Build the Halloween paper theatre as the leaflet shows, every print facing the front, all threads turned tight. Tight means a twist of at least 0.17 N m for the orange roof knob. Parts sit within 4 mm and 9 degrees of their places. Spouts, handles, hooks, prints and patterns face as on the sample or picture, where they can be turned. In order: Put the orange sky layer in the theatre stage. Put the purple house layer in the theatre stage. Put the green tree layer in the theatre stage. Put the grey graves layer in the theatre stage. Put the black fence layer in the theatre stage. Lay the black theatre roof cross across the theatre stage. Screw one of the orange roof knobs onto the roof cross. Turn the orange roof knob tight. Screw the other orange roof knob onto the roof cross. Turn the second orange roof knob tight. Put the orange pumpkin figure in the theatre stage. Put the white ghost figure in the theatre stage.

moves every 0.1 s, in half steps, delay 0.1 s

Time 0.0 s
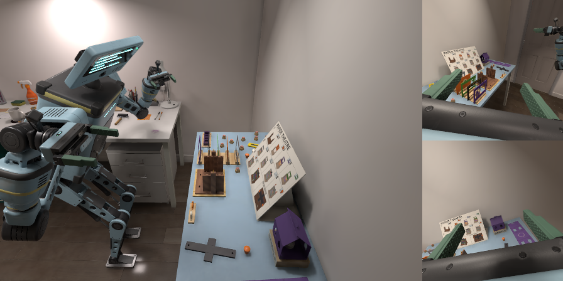C532 R434577373599508492491508401110e357645367 L434603577547506412412516455110e371667625

hold
B504499499
B515496497
B529491495
B542487493
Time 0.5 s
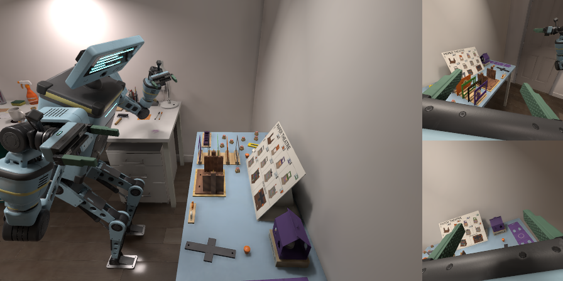C532 R436576372599508491491508401110e359645366 L437602576546506412412516455110e374667624

B550485491
B555484490
B555484490
B551485491
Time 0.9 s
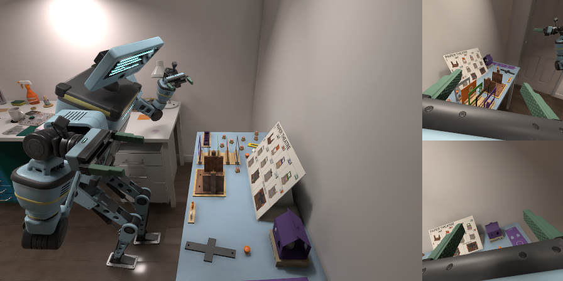C532 R456577363599508489488508401110e376645360 L463603567544507410411516457110e398667618

B544487492
B533490494
B518494497
hold
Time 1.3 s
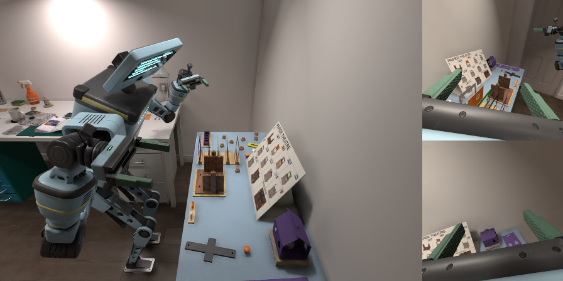C532 R472577355599509487486508401110e393645354 L484603559542507409410515460110e421667611

hold
hold
hold
hold
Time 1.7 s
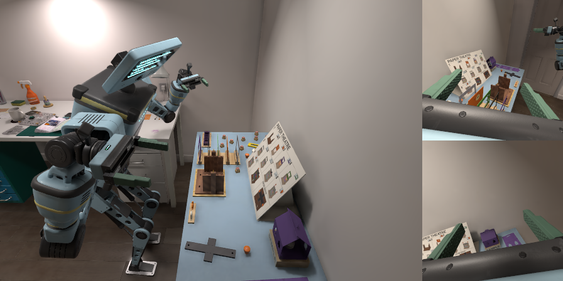C532 R470576355599508486486508401110e394645353 L482603559542506409410516459110e422667610

hold
hold
hold
hold
L509510490503500501460
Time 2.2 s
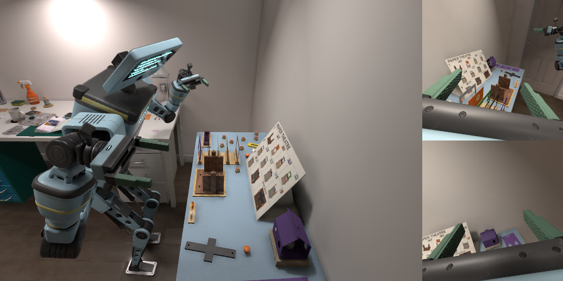C532 R471577355599508486486508401110e394645353 L482603559542506409410516459110e423667610

L519520477505502502460
L529532465515502505460
L537544458524504508460
L539548457532506509460
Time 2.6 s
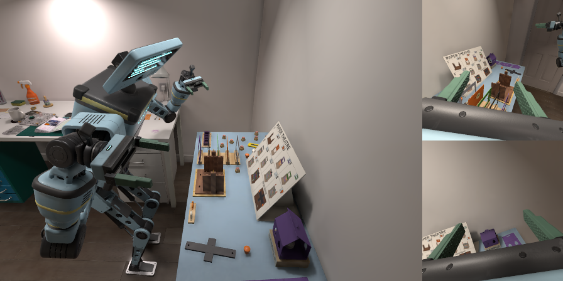C532 R471577355599508486486508401110e394645353 L486607554541513410409516461075e424666611

L538546459532506509469
L536546460532506511500e546460508
L536546460534508510500e555462498
L538546459534508510500
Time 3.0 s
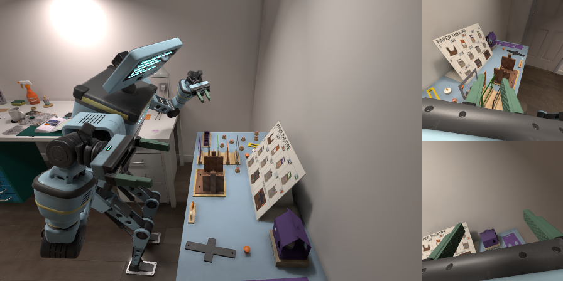C532 R471577355599508486486508401110e394645353 L495618545534537413406517470030e432658614

L538546459532508511500
L536544460532506511500
L535544463532506511500
L535542463532508511500
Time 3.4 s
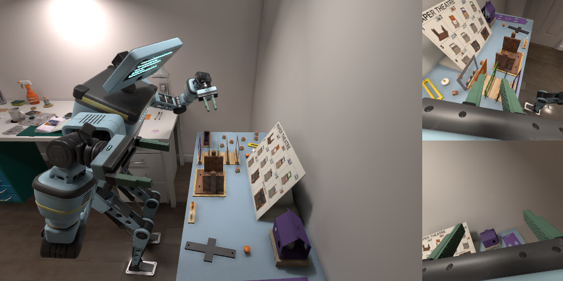C532 R471577355599508486486508401110e394645353 L503628536525560424403516481030e446650610

L535542463532510511500
L535542463532510511500
L534542461530508512500
L536542460530508512500e551462450
